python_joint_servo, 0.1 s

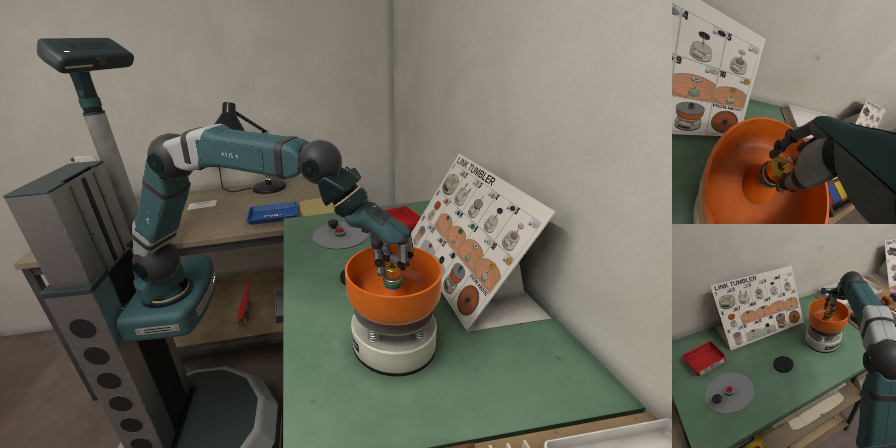R joints 29 24 71 48 11, 635 -298 192, 7 10 -99, 78 -62 0, 4, tips 1 34 125, 31 61 125, 6 44 70. Torso joints 413. Camera 519 -873 575, 3 90 -44, 99 -7 -8
arm.servo_j([0.512, 0.424, 1.232, 0.832, 0.198])
arm.gripper.move(0.004)
arm.move_thumb(0.001, 0.034, 0.125)
arm.move_index(0.031, 0.061, 0.125)
arm.move_middle(0.006, 0.044, 0.070)
torso.move(0.413)

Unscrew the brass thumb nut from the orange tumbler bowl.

arm.servo_j([0.511, 0.424, 1.235, 0.827, 0.200])
arm.gripper.move(0.008)
arm.move_thumb(-0.002, 0.031, 0.125)
arm.move_index(0.033, 0.065, 0.125)
